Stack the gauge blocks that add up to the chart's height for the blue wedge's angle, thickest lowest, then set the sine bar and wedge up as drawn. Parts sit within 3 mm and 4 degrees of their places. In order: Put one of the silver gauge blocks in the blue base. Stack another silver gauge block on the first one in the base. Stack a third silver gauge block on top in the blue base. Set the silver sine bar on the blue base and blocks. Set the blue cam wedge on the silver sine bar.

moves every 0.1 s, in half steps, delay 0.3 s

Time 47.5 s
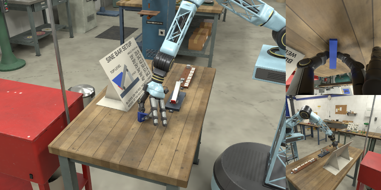C530 R502685530467590471559496419015t500478675i530616664m500517678r470618663e582545613

R508414510498484499500i500495503r500492505
R516406515498478499500i500494504
R534414532497474501500i500495503r500493504e533492596
R552430544500470500500e540494603
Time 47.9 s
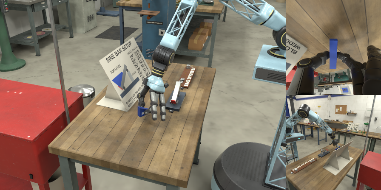C530 R503673530468590470562496421015t500479675i530607670m500517678r470608670e586540622

R566454556501468498500
R571472559503470495500
R569484555511472490500i500499500r500498501
R563488546519474486500
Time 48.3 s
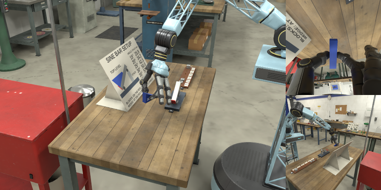C530 R511657537474590465576497435015t500479675i530602674m500517678r470601674e594538641

R556494539524478482500
R551498538528480483500i500497501r500498500
R551500538530482484500
R552504537529484485500i500496502r500498501
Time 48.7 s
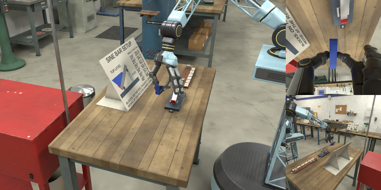C530 R526654549487595471587497451015t500479675i530601674m500517678r470599675e599537649

R547518534528484487500i500496502r500498501e489492469
R541532529528486487500e480502468
R528540519523492491500
R518542509516496494500
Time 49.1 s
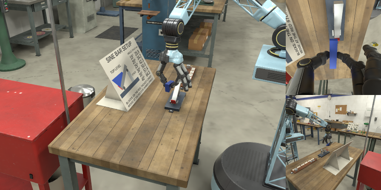C530 R536655557499599490592497461015t500479675i530597675m500517678r470597675e599533644

R509538504509498497500
R503530502506500499500
R502514501
hold
